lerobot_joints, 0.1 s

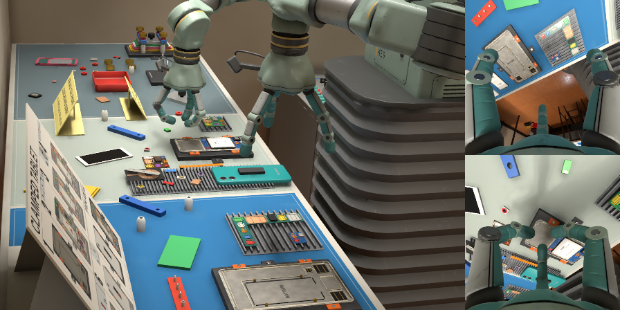R joints 87 46 -99 106 -125 94 32, 488 -239 57, 4 0 -100, -100 -1 -4, 28, tips 0 -22 133, 20 11 133, -19 11 132. L joints 114 55 -102 120 -110 109 -61, 409 262 221, 0 0 -100, 0 -100 0, 142, tips 0 82 147, 71 -41 147, -71 -41 147. Torso joints 359. Base. Camera 786 1410 696, -23 -89 -39, -97 22 6
{"right_j1.pos": 87.5, "right_j2.pos": 46.5, "right_j3.pos": -99.1, "right_j4.pos": 106.0, "right_j5.pos": -125.0, "right_j6.pos": 94.2, "right_j7.pos": 31.6, "right_grip.pos": 20, "right_thumb_x.pos": 0.0, "right_thumb_y.pos": -22.0, "right_thumb_z.pos": 132.5, "right_index_x.pos": 19.7, "right_index_y.pos": 11.1, "right_index_z.pos": 133.0, "right_middle_x.pos": -18.8, "right_middle_y.pos": 10.6, "right_middle_z.pos": 132.2, "left_j1.pos": 113.7, "left_j2.pos": 55.0, "left_j3.pos": -101.7, "left_j4.pos": 120.5, "left_j5.pos": -109.9, "left_j6.pos": 109.4, "left_j7.pos": -61.2, "left_grip.pos": 100, "left_thumb_x.pos": 0.0, "left_thumb_y.pos": 82.0, "left_thumb_z.pos": 146.6, "left_index_x.pos": 71.1, "left_index_y.pos": -41.1, "left_index_z.pos": 146.5, "left_middle_x.pos": -71.1, "left_middle_y.pos": -41.1, "left_middle_z.pos": 146.5, "t1.pos": 359.1, "forward.pos": 0.0, "left.pos": 0.0, "turn_left.pos": 0.0}

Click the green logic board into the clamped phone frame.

{"right_j1.pos": 87.9, "right_j2.pos": 56.1, "right_j3.pos": -100.5, "right_j4.pos": 113.5, "right_j5.pos": -126.0, "right_j6.pos": 94.0, "right_j7.pos": 29.1, "right_grip.pos": 20, "right_thumb_x.pos": 0.0, "right_thumb_y.pos": -22.2, "right_thumb_z.pos": 133.0, "right_index_x.pos": 19.3, "right_index_y.pos": 11.1, "right_index_z.pos": 132.8, "right_middle_x.pos": -18.6, "right_middle_y.pos": 10.2, "right_middle_z.pos": 131.6, "left_j1.pos": 113.6, "left_j2.pos": 55.0, "left_j3.pos": -101.7, "left_j4.pos": 120.4, "left_j5.pos": -109.9, "left_j6.pos": 109.5, "left_j7.pos": -61.2, "left_grip.pos": 100, "left_thumb_x.pos": 0.0, "left_thumb_y.pos": 82.0, "left_thumb_z.pos": 146.6, "left_index_x.pos": 71.1, "left_index_y.pos": -41.1, "left_index_z.pos": 146.5, "left_middle_x.pos": -71.1, "left_middle_y.pos": -41.1, "left_middle_z.pos": 146.5, "t1.pos": 359.1, "forward.pos": -0.1, "left.pos": 0.0, "turn_left.pos": 0.0}
